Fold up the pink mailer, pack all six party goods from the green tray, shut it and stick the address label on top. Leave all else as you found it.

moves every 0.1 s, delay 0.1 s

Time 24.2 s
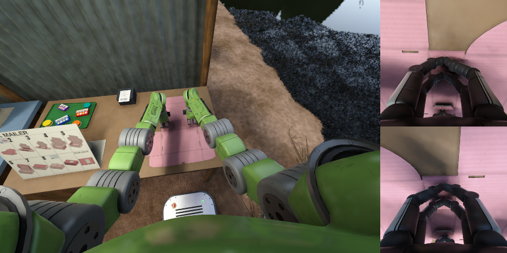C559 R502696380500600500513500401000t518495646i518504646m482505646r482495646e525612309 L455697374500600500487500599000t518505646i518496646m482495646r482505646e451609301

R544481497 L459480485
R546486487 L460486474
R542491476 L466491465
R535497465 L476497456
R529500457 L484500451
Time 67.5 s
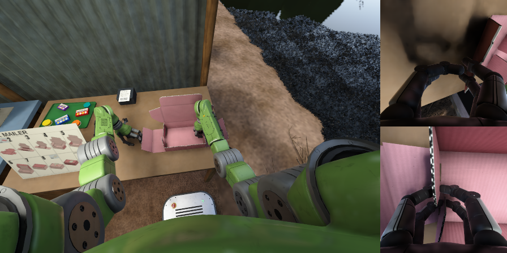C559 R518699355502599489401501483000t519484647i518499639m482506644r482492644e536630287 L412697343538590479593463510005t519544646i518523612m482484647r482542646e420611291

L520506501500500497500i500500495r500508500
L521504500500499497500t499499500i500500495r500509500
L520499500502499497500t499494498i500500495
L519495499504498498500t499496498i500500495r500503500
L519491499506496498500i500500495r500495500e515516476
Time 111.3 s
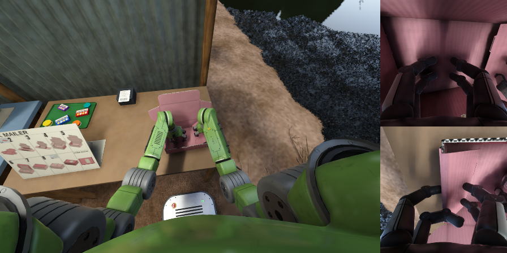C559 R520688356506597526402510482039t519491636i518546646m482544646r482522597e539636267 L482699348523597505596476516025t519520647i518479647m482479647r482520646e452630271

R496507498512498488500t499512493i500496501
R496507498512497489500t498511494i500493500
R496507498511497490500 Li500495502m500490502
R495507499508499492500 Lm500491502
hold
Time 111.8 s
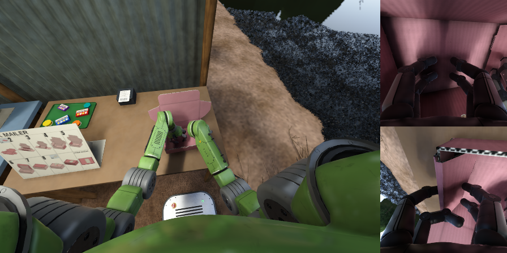C559 R520689356523586545407533483034t518493636i518543647m482544646r482522597e540638259 L481699349523597505596476515025t519520647i518479647m482479647r482520646e452630271

hold
R497503500 Li500496502
Rt501503500i500499499m500498500
Rt502517494i500488500m500489501 Li500497501m500493502
Rt501517493 L500509496499500499500i500498501
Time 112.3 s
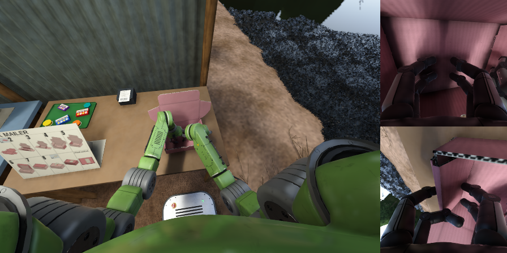C559 R520689356526584548409537484034t517492637i518542647m482544646r482522597e540639259 L481699349523597505596476516025t519520647i518478647m482479647r482520646e452630271

Ri500490500m500488500
R497503499500500500500i500494500m500488499
Ri501496500m500488499 Li500499502m500494503
Ri501496500m500489499
Ri501496500m500490499
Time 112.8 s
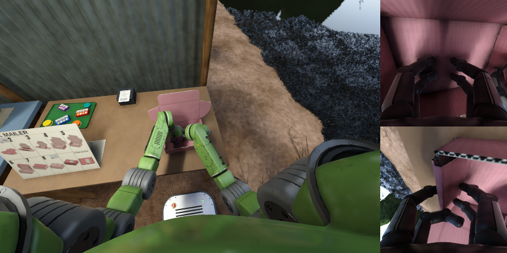C559 R520689356526584548409537483027t518495638i518538648m482526646r482522597e540639258 L481699348523597505596477516025t519520647i518478647m482478647r482520646e452630270

Ri502496500m500489498 Li500500501
Lm500494502
Ri500496500 Li500500501m500495502
Ri500494500m500492498
Ri500493499 Li500501501
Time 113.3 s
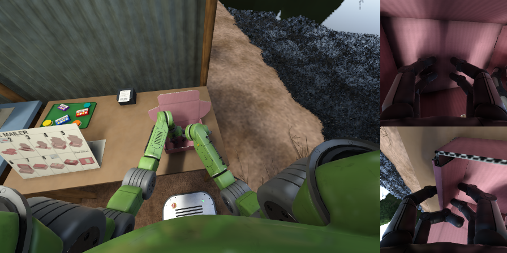C559 R520689356526584548409538483024t518495638i518535648m482522647r482522597e540639258 L481699348523597505596477516025t519520647i518478647m482479647r482520646e452630271

Ri500493499m500493498
Ri500493499m500494498 Li500501500m500495502
Rm500495499
hold
Lm500496502
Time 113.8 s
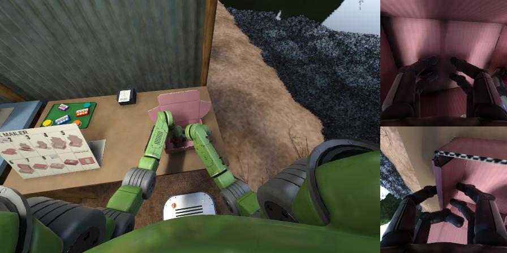C559 R520689356526584548409538483021t518495638i518532648m482520646r482522597e540639258 L481699348523597504596477516023t519520647i518480647m482479647r482520646e452630271

R497502499
R497500500
R497499500
R498498500
R498497500
hold
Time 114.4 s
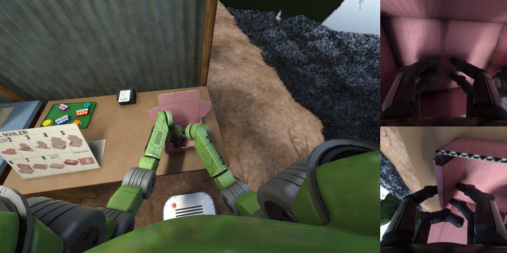C559 R521689356526584548409537483020t519496639i518532648m482520647r482522597e540639258 L481699348523597504596477516023t519520647i518481646m482480646r482520646e452630270

hold
Rt500511493i500498499m500499500 Li500499501
Rt500517492i500491501m500487496 Lm500496503
Li500498501
Ri500491500
Rm500490497
Rt499516489
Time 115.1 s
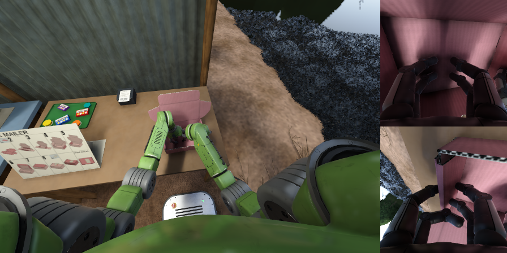C559 R521688356526584548409537483018t519496641i518530649m482519646r482522597e541639258 L481699348523597504596476515023t519520647i518481647m482480646r482520646e452630271

Ri500493499m500492498
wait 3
R499500500499501503500 Li500497501
R501500501499501506500
R503500501498501508500
R504499501498501508500
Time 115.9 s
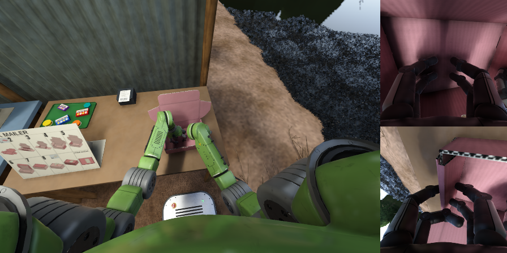C559 R521688356522585547407533483017t518497641i518530649m482519647r482522597e541639257 L481699348523597504596476515023t519520647i518481647m482480646r482520646e452630271

R503499501499501505500
R502499501500501502500m500489497
Rm500488497
Li500496501
Rt500512491m500488496
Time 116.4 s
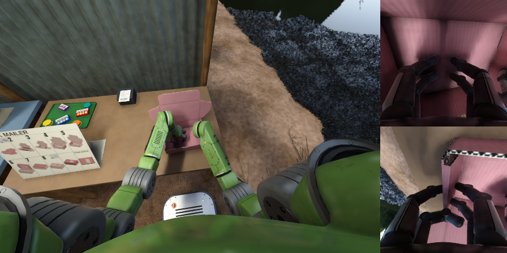C559 R522688356515588546405526482014t518500639i518530649m482521647r482522597e542639256 L482699348523597504596476515022t519520647i518481647m482480646r482520646e453630271

Rt500510493i500492497m500491499
Rt500514491i500488499m500486495
Ri500489499 Li500495501
Ri500490499
Rt500514491i500492499m500487496
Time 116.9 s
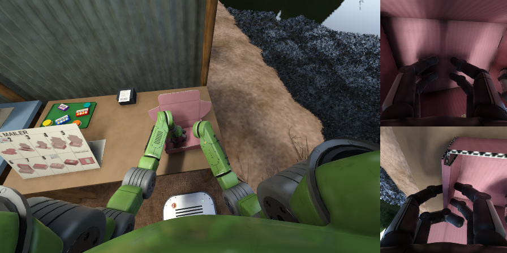C559 R522688356515588546405526482011t518500640i518527649m482520647r482522597e542639256 L482699348523597504596476515023t519520647i518481646m482480646r482520646e453630271

Ri500495499
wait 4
R499502500501501499500 Li500495501
R499505500501501498500
R499508500
R500510500500501498500
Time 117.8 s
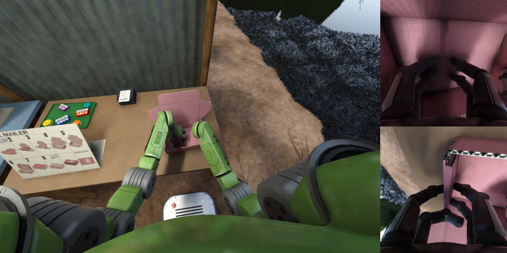C559 R522689356517587546406528482008t519501639i518525649m482519647r482522597e542639257 L481699348523597504596476515024t519520647i518479646m482480647r482520646e453630271

R500512500500502497500
R500514500500502497500 Li500497501
R501515499
R501514499499501498500
R502514499499502498500r500500501 Li500497501
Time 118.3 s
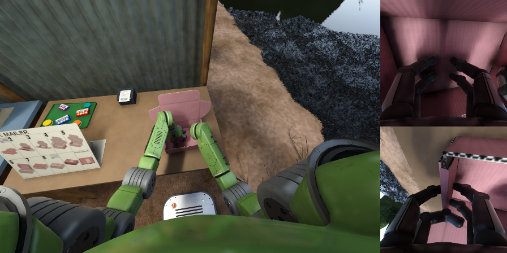C559 R522690357519586548407531482008t519501639i518525649m482518645r482522597e542639258 L482699349524597504596476515024t519520647i518479646m482480647r482520646e453630271

R502513499r500500502
R502508499499502500500r500499504 Li500498501
R502503499498501501500r500499505
R501502499 Lm500494502
L501508497
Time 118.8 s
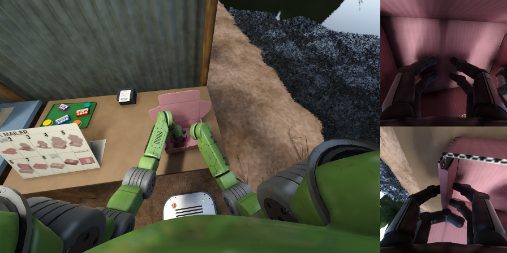C559 R522690357520586547407531482009t519501639i518525649m482518646r482522597e542639257 L482699348524597504596476515024t519520647i518480646m482481647r482520646e453630271

R501503499
hold
Lm500493503
R501506499 Li500498502
R501509499
R501511499499502500500
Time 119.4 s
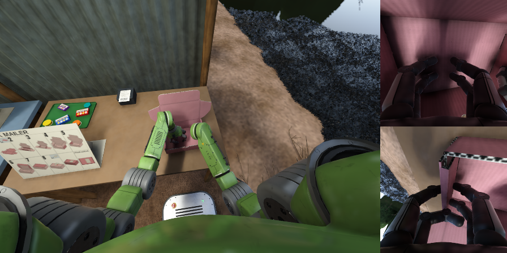C559 R522690356520586547407531482009t519501639i518525649m482518646r482523598e542639257 L482699348523597504596476516024t519520647i518480646m482481647r482520646e453630271

R501513499r500499499
R501516499r500498499 Lm500492502
R502517499r500498499
R502517499r500498501
Rr500499505
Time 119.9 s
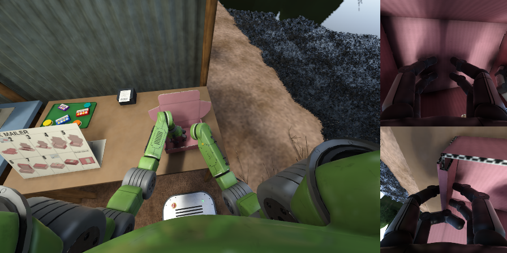C559 R522691357519586548406531482008t519500639i518524649m482517645r482521594e542639258 L482699349523597505596476515024t519520647i518479647m482480647r482520646e453630271

Rr500499506
hold
Li500499501m500492502
R502517498 L501507498
R502519498 L501506498
R502521498 L501505498
R502522498r500500504
L500505499
R502522498 Li500499500
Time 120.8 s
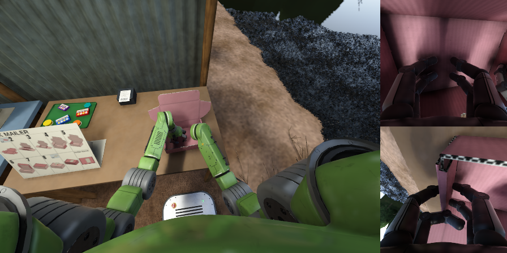C558 R522691358519585549406530483008t519500639i518524649m482517645r482522593e542640258 L482699349524597505596476515024t519520647i518480647m482479647r482520646e452630272

Rr500500506
Rr500499507 Lm500494502
Rr500498508
R503516498 Li500499500
R503510498 Lm500495502
R502504498
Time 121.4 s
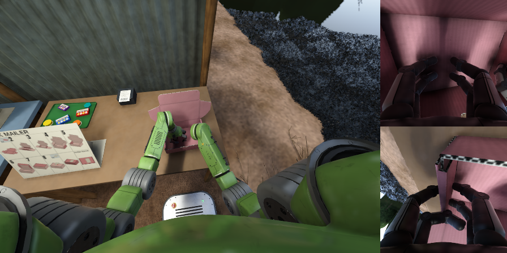C559 R522691357519586548406530482008t519500640i518524649m482517645r482522593e542639258 L482699348524597504596476516023t519520647i518480647m482479647r482520646e452630271

R502500498
R502499499i500494499r500498506 Li500498500m500494502
Ri500493499r500497507
Rr500496508 L500504499
Ri500492498r500495509 Li500497501
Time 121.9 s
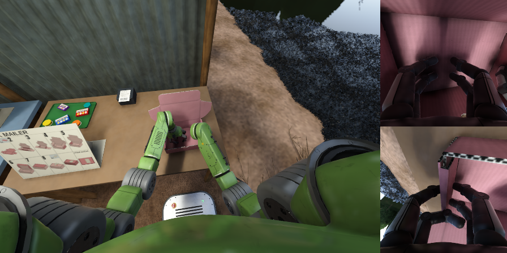C559 R522690356520586547407531483009t519500640i518525650m482517646r482523596e542639257 L482699348524597504596476516023t519520647i518481646m482480646r482520646e453630270

R500501499r500495509
R500504500m500488496
R500507500
R499510501
R499513501r500499500
Li500498501
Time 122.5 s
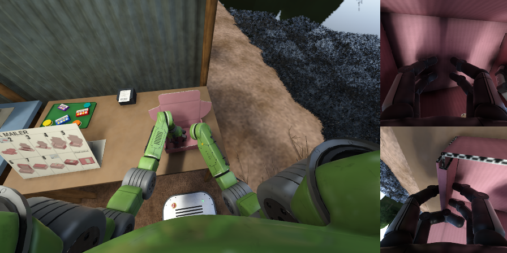C559 R522691357520586548407531483008t519500641i518524649m482517646r482522597e542639258 L482699348524597504596476516024t519520647i518480646m482480646r482520646e452630271

Rr500500502
Rr500500504 Lm500494502
Rr500500506 Li500499501
Rt500495503i500510500m500508500r500499506
Rt500486503i500511500r500498507
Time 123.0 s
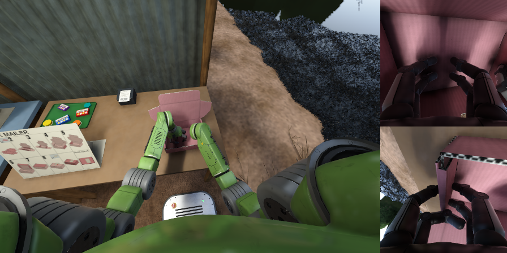C559 R522691357520586547406531483008t519499640i518523649m482516645r482523595e541639258 L482699348524597504596476516024t519520647i518479647m482480647r482520646e452630271

Rt500489501m500509500r500497508
Rt500489500i500509499m500511501r500496509 Lm500494502
Rt500489500m500512501r500495510
Rt500487501i500503499m500512501
Rt500487501m500508500
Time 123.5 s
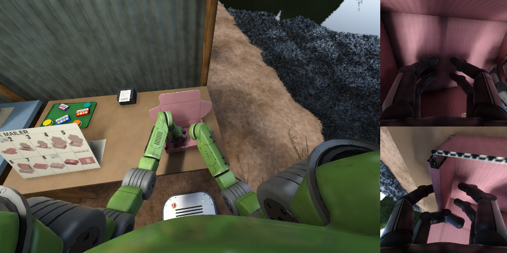C559 R521691357520586548406531484040t519481642i518537648m482532646r482522596e542639258 L482699348524597504596476516023t519520647i518481647m482481647r482520646e453630271

Rt500490500
Rr500497508 Lm500493502
Rt500498499
Rt500500499r500498507 Li500497501
Rt500501499 Lm500492503
Rt500501498r500499506
Lm500492502
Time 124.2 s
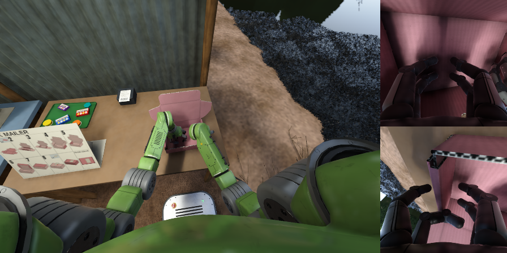C559 R521691357520586548406531484051t519470641i518537648m482537646r482522596e542639258 L482699348524597504596476516023t519520647i518480647m482481647r482520646e453630271

R502507499t500501499 Li500497500
R500504499r500498507 L500501499
R499502500r500498507 L500485499m500492502
R499500500 L500466498
R500499499r500498505 L499452497499497499500i500501500m500501500
R500499498r500499500 L496451495497494498500i500502500m500505498
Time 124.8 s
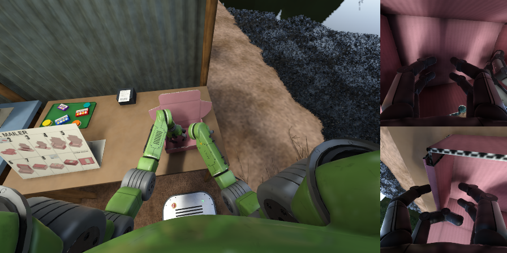C559 R520691356520586546406531484050t519471640i518537648m482538646r482521601e541639257 L482692347524597504596476516025t519520647i518478647m482474648r482520646e452629268

Rr500500495 L492457495495489497500m500506498
R500500499r500501494 L489465495492485496500
Rt500501499r500501496 L487471496491483495500
Rt500502498i500500499r500501499 L487476497491483495500m500501500
Rt500503498 L486479496491483495500
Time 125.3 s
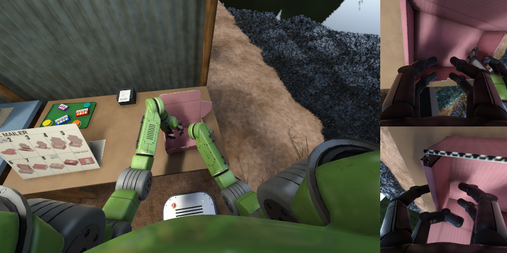C559 R520691356520586546406531483050t519471640i518537648m482538646r482521597e541639258 L478672345529596501589473538024t519520647i518480647m482479647r482520646e450624269

L486481496491482495500
L486483496492482494500
L486484497492483494500
L485486497492483495500
L484487498492483495500
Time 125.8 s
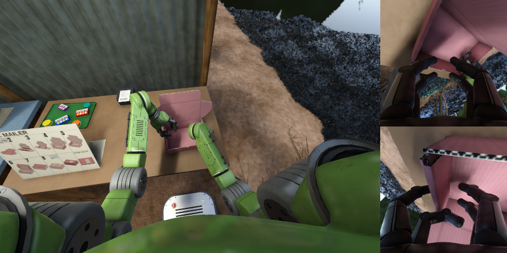C559 R520691356520586546406531483047t519474638i518537647m482538646r482522597e541639258 L471662343539592498569472567023t519520647i518480647m482480647r482520646e446622269

L484488498491483495500
L484489498491483495500
L485490498492483495500
L484491499492483495500
L484491499492483495500
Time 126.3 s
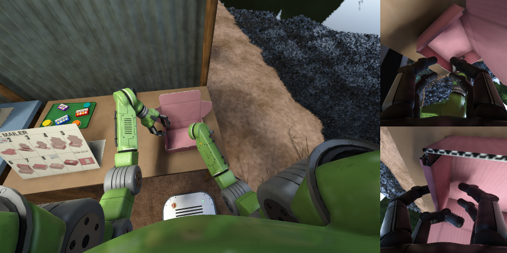C559 R520691356520586546406531483047t519474638i518537647m482538646r482522597e541639257 L463656343548588498542479588023t519520647i518480647m482480647r482520646e442620270

L484492498492483495500
L484492498492483495500
L484492498492483495500
L484491499492483495500
L484492498492483495500
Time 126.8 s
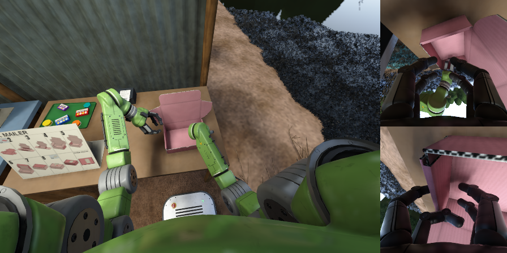C559 R521691356520586546406531483047t519474638i518537647m482538646r482522597e541639257 L454652343556583502511491599023t519520647i518480647m482480647r482520646e438620270

L484491498492483495500
L485492498492484495500
L491495498495489497500
L497498499
hold
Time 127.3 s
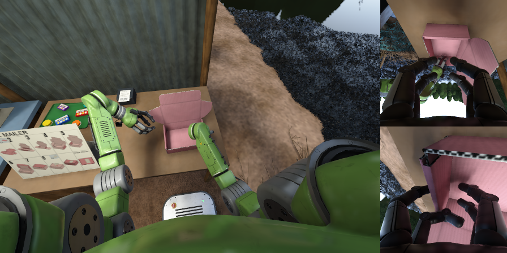C559 R521691356520586546406531483047t519474638i518537647m482538646r482522597e541639257 L447648342562578507483504598023t519520647i518480647m482480647r482520646e435621269

hold
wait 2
R501499499
R502499499
hold
hold
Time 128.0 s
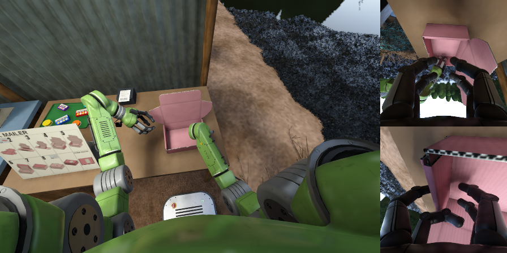C559 R521691356520586546406531483047t519474638i518537647m482538646r482522597e541639257 L447648343561579508483504598023t519520647i518480647m482480647r482520646e435621269

hold
L501500499
L501502499
R500499499 L500504499
Re500507500 L500506499e499507501
Re500511501 L500509499e499511501
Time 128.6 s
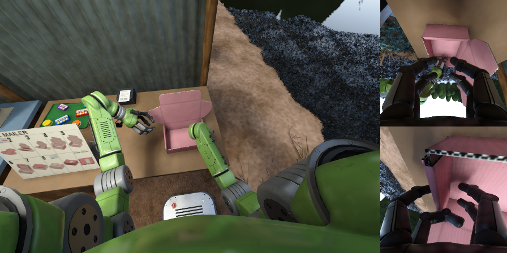C559 R521691356520586546406531483047t519474638i518537647m482538646r482522597e541639257 L447649343561579508483504598023t519520647i518480647m482480647r482520646e435621269

R501499499e500512501 L501511499e500513501
Re499511502 L501512499e500514501
Re499513502 L501515499e500516501
Re499515503 L500517499e500518501
Re499516503 L500518499e500519501
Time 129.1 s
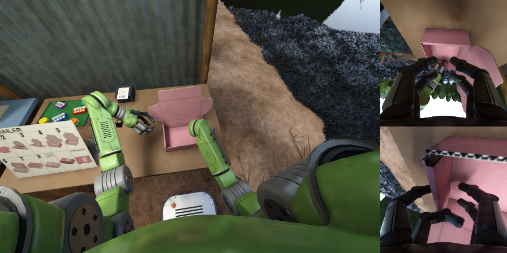C559 R521683356520586546406531483047t519474638i518537647m482538646r482522597e541638258 L447649343561579508483504598023t519520647i518480647m482480647r482520646e435621269

Re498516503 L500519499e500520501
Re498515504 L501521499e500520500
Re498514504 L501522499e500520500
Re498514504 L500521499e500519500
Re498513504 L500517499e500518501
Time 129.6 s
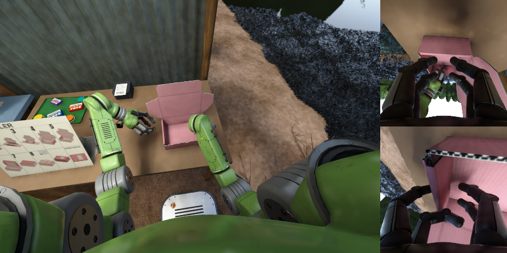C559 R521674356520586546406531483047t519474638i518537647m482538646r482522597e541636259 L447651343561579508483504598023t519520647i518480647m482480647r482520646e435622269

Re498513504 L501515499e499516501
Re498512504 L501513499e499515501
Re498511504 L501513499e499514501
Re498510504 L500512499e499513501
Re498509504 L500512499e499512501
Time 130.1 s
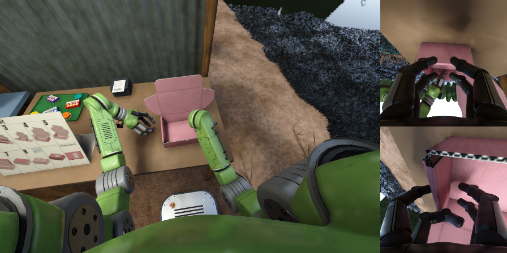C559 R521667356520586546406531483047t519474638i518537647m482538646r482522597e540636260 L447651343561579508483504598023t519520647i518480647m482480647r482520646e435623269

Re498508504 L500510499e499511501
Re498507503 L501509499e499510501
Re498506503 L501508499e499509501
Re498506503 L500508499e499508501
Re498506503 L500507499e499507501
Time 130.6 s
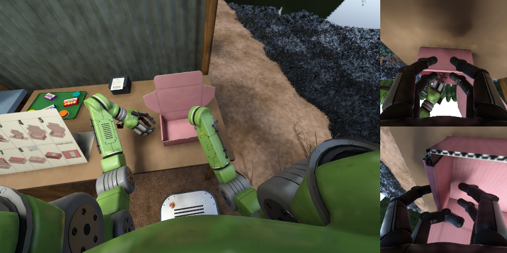C559 R521662356520586546406531483047t519474638i518537647m482538646r482522597e539635262 L447652343561579508483504598023t519520647i518480647m482480647r482520646e435624269

Re499505502 L500507499e499507501
Re499504502 L501505499e499506501
Re499504502 L501504499e499505501
Re499503502 L500504499e499505501
Re499503502 L500504499e499504501
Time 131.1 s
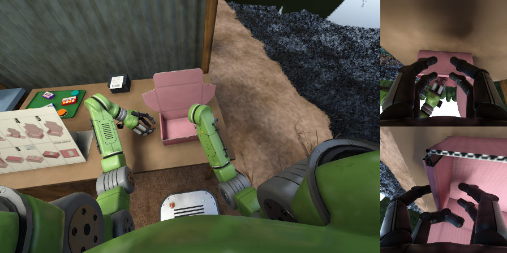C559 R521659356520586546406531483047t519474638i518537647m482538646r482522597e539634263 L447652343561579508483504598023t519520647i518480647m482480647r482520646e435624269

Re499503501 L500503499e499503501
Re499502501 L501503499e499503501
Re499501501 L501502499e499503501
Re499501501 L501501499e499502501
Re499502501 L500501499e499501501
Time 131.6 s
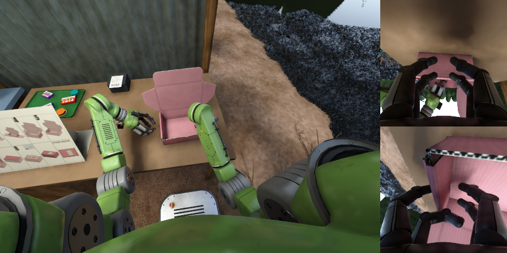C559 R521657356520586546406531483047t519474638i518537647m482538646r482522597e539634263 L447652343561579508483504598023t519520647i518480647m482480647r482520646e435625269

Re499502501 L500502499e499501501
Re499501501 Le499502501
Re499501501 L501501499e499502501
Le499504501
Re499506503 L500504499
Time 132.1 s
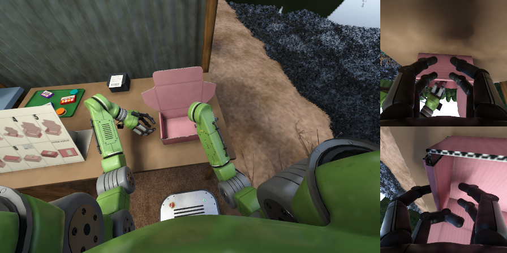C559 R521656356520586546406531483047t519474638i518537647m482538646r482522597e539634264 L447652342561579508483504598023t519520647i518480647m482480647r482520646e435625269

L500507499
hold
hold
hold
hold
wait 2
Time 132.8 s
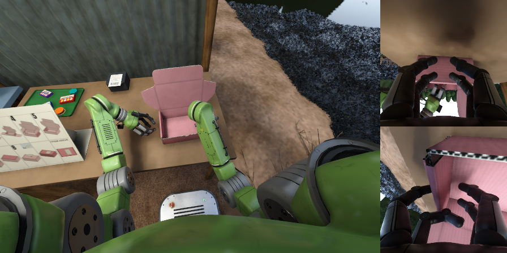C559 R521655356520586546406531483047t519474638i518537647m482538646r482522597e538634264 L447652342561579508483504598023t519520647i518480647m482480647r482520646e435625269

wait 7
Lt500503501i500498501m500498501r500502501
Lt500520504i500481504m500481504r500520504
Lt500549499i500452500m500452500r500549500
Lt500562489i500432487m500432487r500565489
Lt500556479i500438478m500438478r500559480
Lt500534481m500462480r500539480
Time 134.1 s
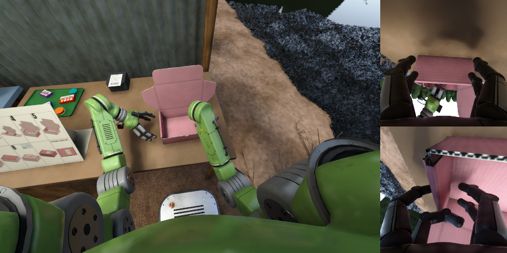C559 R521655356520586546406531483047t519474638i518537647m482538646r482522597e538634264 L447652342561579508483504598126t519576643i518424645m482424645r482575645e435625269

Lt500516488i500483488
Lt500509493
Lt500505494
Lt500501498
hold
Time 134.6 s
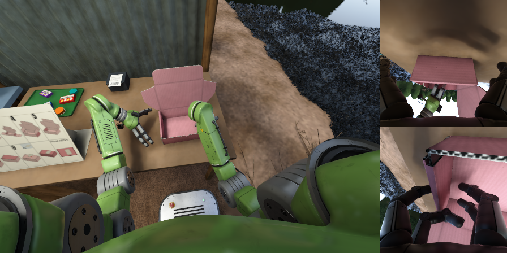C559 R521655356520586546406531483047t519474638i518537647m482538646r482522597e538634264 L447652342561579508483504598126t519600627i518399629m482398629r482602629e435625269

L502503500
L507511502
L512516503
L514514503
L515509502501500501500
L516505502
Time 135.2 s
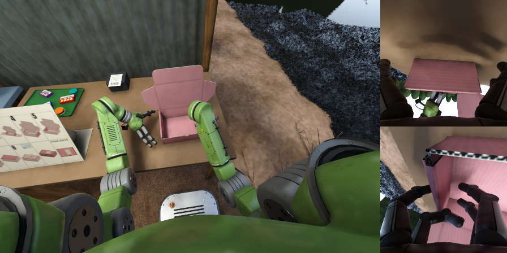C559 R521655356520586546406531483047t519474638i518537647m482538646r482522597e538634264 L451658344561579507483504598126t519601627i518399629m482398629r482602629e436628268

L516503502
L515502502
L513502501
L508501500
hold
